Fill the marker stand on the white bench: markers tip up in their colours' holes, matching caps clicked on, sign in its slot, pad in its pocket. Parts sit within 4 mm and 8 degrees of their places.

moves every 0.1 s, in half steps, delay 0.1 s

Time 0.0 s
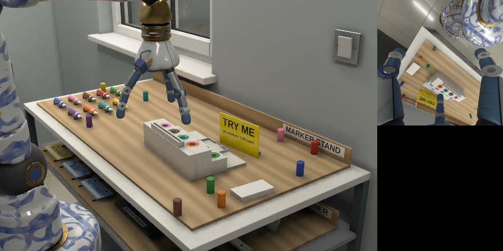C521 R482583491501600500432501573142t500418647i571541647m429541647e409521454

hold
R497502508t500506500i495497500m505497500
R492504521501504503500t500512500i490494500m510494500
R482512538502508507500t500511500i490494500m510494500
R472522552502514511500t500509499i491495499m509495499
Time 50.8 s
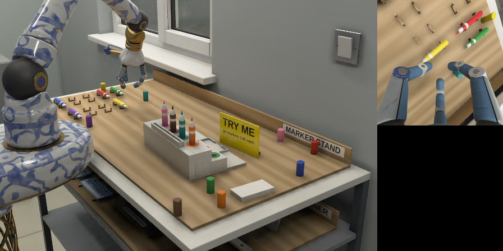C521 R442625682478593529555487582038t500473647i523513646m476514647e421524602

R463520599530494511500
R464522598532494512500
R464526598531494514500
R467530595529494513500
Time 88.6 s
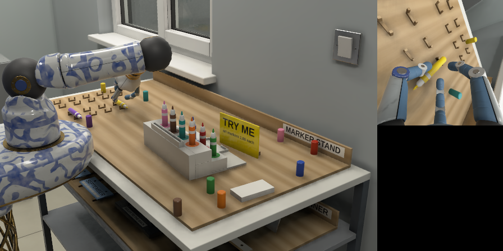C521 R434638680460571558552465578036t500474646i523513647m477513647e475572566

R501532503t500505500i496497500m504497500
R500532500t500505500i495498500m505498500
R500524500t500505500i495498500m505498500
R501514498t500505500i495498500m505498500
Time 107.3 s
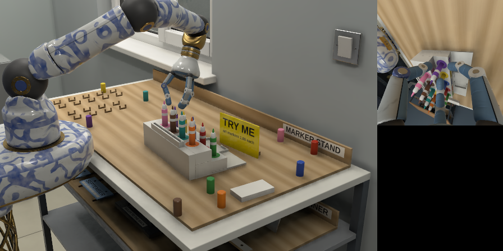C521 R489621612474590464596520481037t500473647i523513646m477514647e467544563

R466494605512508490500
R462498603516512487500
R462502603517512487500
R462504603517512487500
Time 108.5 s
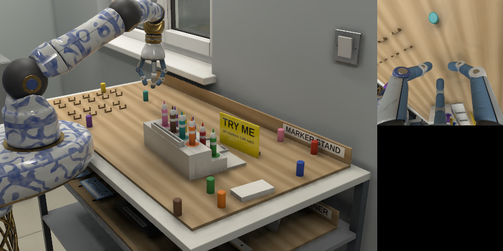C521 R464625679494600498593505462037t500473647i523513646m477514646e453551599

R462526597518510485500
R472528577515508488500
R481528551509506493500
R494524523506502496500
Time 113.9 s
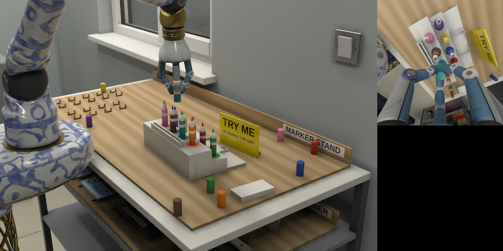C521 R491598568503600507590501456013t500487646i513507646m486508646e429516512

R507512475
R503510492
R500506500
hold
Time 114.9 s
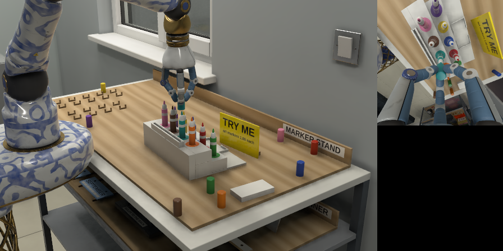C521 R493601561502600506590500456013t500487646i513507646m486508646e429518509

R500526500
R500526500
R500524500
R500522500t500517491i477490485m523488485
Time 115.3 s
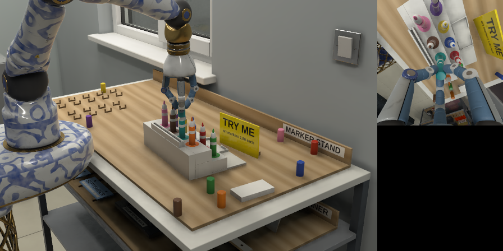C521 R493607561502600506590501456013t500487646i513507646m486508646e431519508

R500518500
R500512500
hold
R501500498
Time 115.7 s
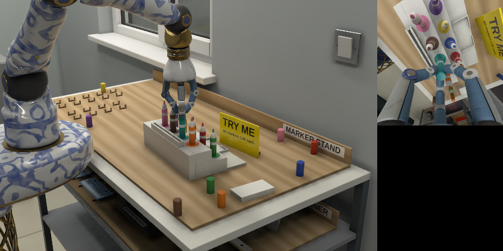C521 R493610561502600506590501456013t500488646i513508645m486508645e432520508

R499488497
R500484500
R500482500
R500488500
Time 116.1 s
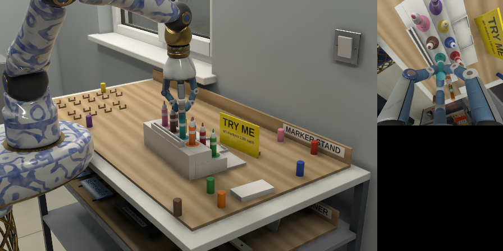C521 R493608561502600506590501456013t500488646i513508645m486508646e431520508

hold
hold
hold
R500512500t500508496i487494494m513494494
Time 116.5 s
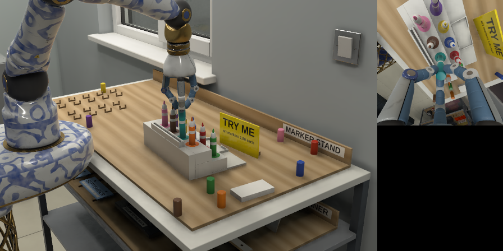C521 R493606561502600506590501456013t500488646i513508645m486508646e431519508

R500524500t500501500i499500500m501500500
R500518500t500499500i501500500m499500500
Rt500498499i501501499m499500499
Rt500498499i501501499m499500499
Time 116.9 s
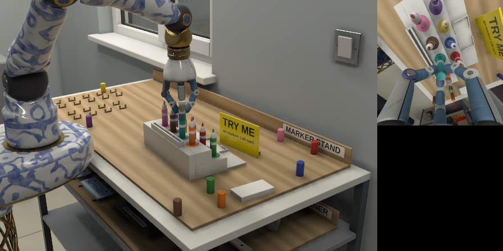C521 R493609561502600506590501456017t500486646i515508646m484509646e432520508

R500496500t500497500i502501500m498501500
R500480500t500489500i508505500m492505500
R502468494t500489501i508505501m491505501
R510472472i506503501m494503501
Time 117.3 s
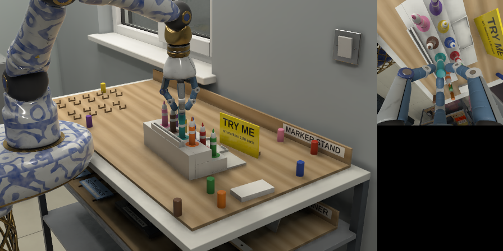C521 R493607561502600507590501456028t500479646i519511646m480512646e431520508

R523488444497500501500m498501501
R530512424e502514477
R535534417497500501500e508524473
R536546415496500500500
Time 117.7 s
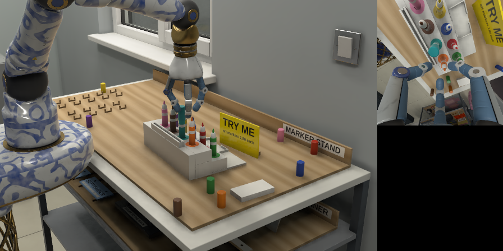C521 R499606548502600505590501456038t500474646i523513647m476514647e430521505

R534550414496500500500
R533552416496500500500
R532556418496500500500
R531560422496500500500
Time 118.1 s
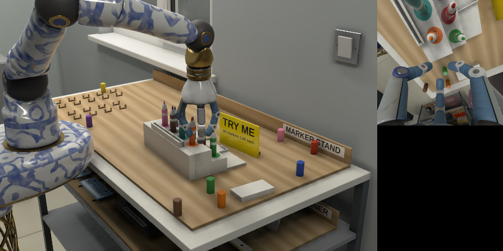C521 R506618530500600503590501456038t500474646i523513647m476514647e433529498

R529564427496502500500
R521556448
R513544471496500499500
R506528489
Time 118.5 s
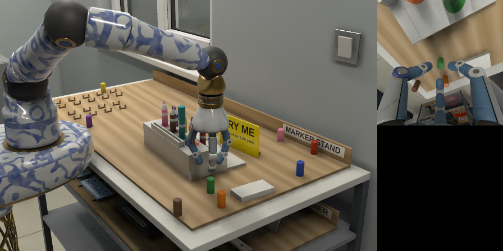C521 R511630517499600501589501455038t500474646i523513647m476514647e438539493

R503516497
hold
hold
R499500502
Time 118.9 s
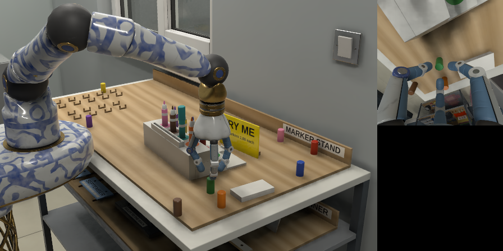C521 R512633516500600500590500456038t500474646i523513647m476514647e439541492

hold
R500500500
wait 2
R498512499t500505500i495498500m505497500
R497524497
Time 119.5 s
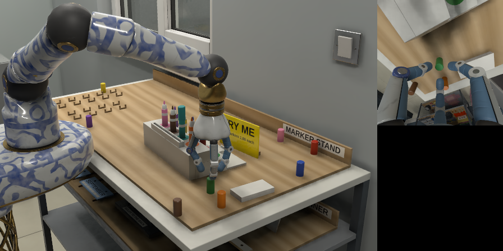C521 R512633516500600500590500455038t500474646i523513647m476514647e439541492

R497530497t500505500i495498500m505497500
R498530499t500505500i495497500m505497500
R499524502t500505500i495497500m505497500
R500514500t500505500i495497500m505497500
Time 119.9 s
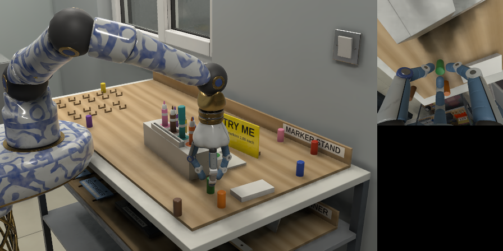C521 R511640516500600500590500455024t500481646i517510647m483510647e441544491

Rt500505500i495497500m506497499
R500502500t500505500i495497499m506497499
Rt500506497i491495495m509495495
Rt500513493i482490489m518490489
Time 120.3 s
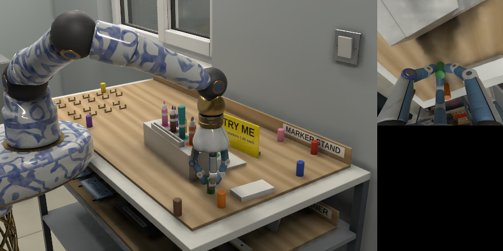C521 R511641516500600500590500455016t500484647i514508647m486508647e441544491

Rt500518489i476486483m524486483
hold
hold
R500498500i478486484
R500486500
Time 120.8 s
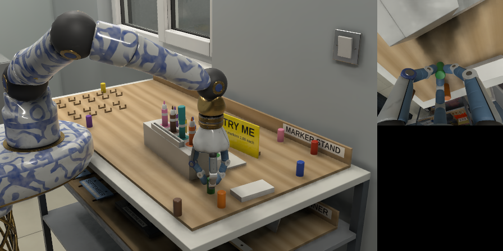C521 R511641516500600500590500455014t500485646i513508646m487507646e441544491

R499472502
R500454513
R502440524
R507430545
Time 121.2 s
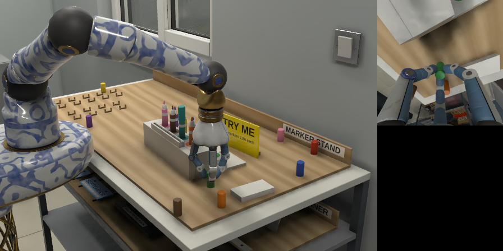C521 R511636517500600500590500455013t500485646i513508646m487507646e440541492

R509428563
R510430576
R510434583
R509438584
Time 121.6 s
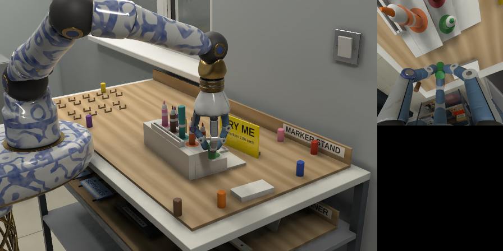C521 R513621529500600500590500455013t500485646i513508646m487507646e440534499

R510444583
R509458567
R507474550
R503492527
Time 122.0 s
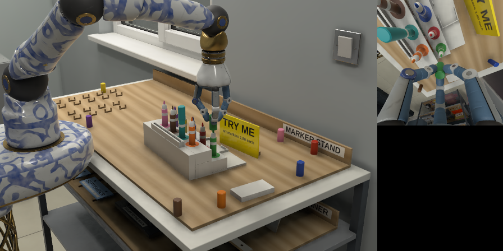C521 R515609546500600500590500455013t500485646i513508646m487507646e444530508

R501504509500498500500
R500506500
hold
hold
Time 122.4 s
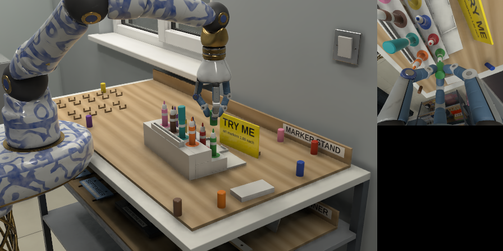C521 R515609549500600500590500456013t500485646i513508646m487507646e445530509

hold
hold
R498512499
R498524499
R498530499
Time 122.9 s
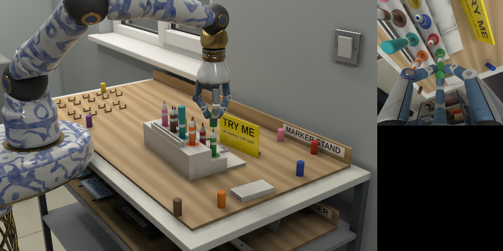C521 R515610549500600500590500456013t500485646i513508646m487507646e445530509

R498528499t500518490i479486485m522486484
R498526499
R500524500
R500522500
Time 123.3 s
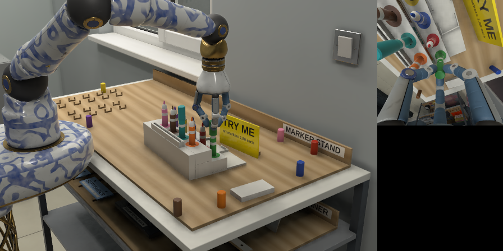C521 R515616549500600500590500456013t500485646i513508646m487507646e447532508

R500518500
R500512500
R500510500501500503500
R500500500
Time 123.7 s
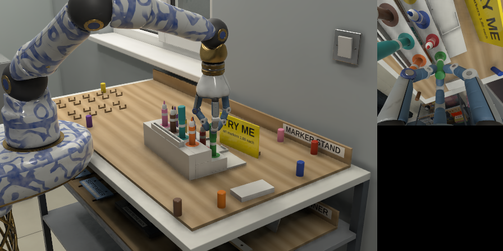C521 R515618549500600500590500456013t500485646i513507646m488507646e447533508

R500488500m521487486
R500484500
R500482500
R500488500
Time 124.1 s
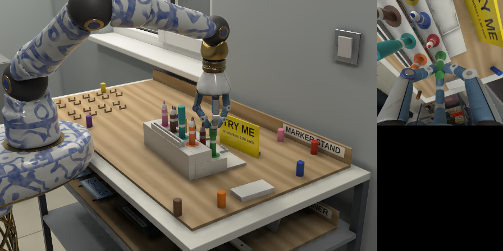C521 R514616549499600500590501456013t500485646i513507646m487507646e447533508

hold
hold
hold
R500512500t500510496i489493494m511493494
R500522500t500499500i499500500m501500500
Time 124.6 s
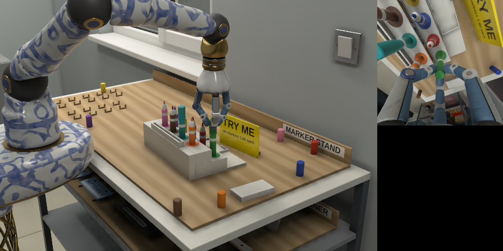C521 R514615549499600500590501456013t500485646i513507646m487507646e447532508

R500516500i501500500m499500500
Rt500499500i501501500m499501500
R500500500t500499499i501501499m499501499
R500496500t500498499i502501499m498501499
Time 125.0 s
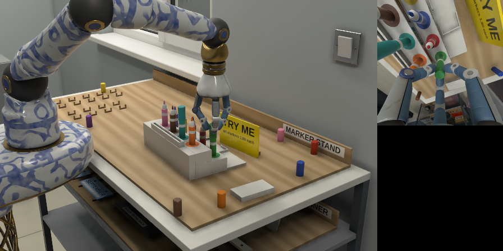C521 R514618549499600500590501456018t500483647i515509646m485508647e448533508

R500482500t500491500i508504500m491505500
R500470494t500491500
R502480467t500493501i506504501
R502498437
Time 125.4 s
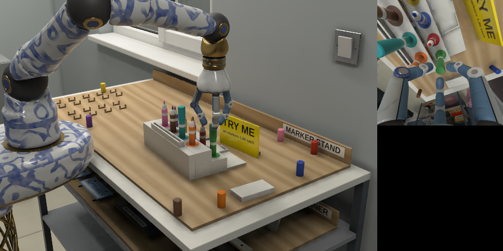C521 R515614546499600500590501456035t500474646i522512646m478513646e446532507

R503514418m499501500
R503520410
R503524405i501500500
R504526403499502497500
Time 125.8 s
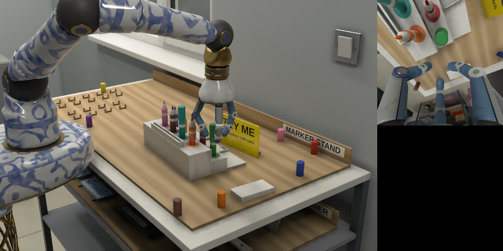C521 R516617530499600501590501456038t500473647i523513647m477513647e443534501

R503528405
R504532408
R503538411
R503542416
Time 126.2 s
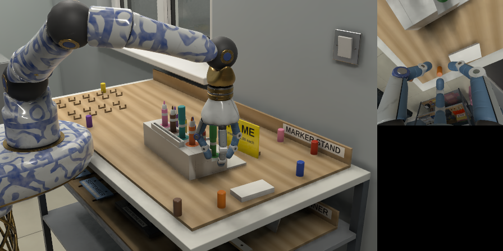C521 R517624510500600500590500456038t500473647i523513647m477513647e439539493

R503542439
R502536467
R500524487
R499514497
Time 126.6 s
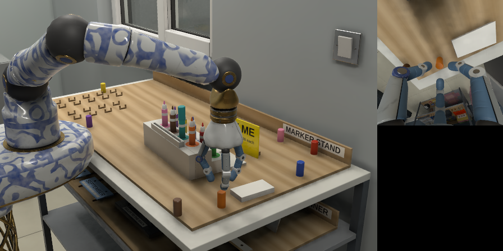C521 R517632499500600500590500456038t500473647i523513647m477513647e439546489

R500506500
hold
hold
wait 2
R498512499t500505500i496498500m504498500
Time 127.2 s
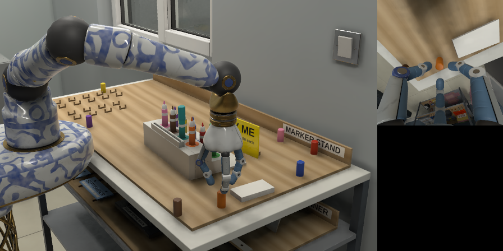C521 R517633499500600500590500455038t500473647i523513647m477513647e439546488

R499524497
R499532497t500506500i496498500m504498500
R498532499t500505500i496498500m504497500
R500524500t500505500i496498500m504497500
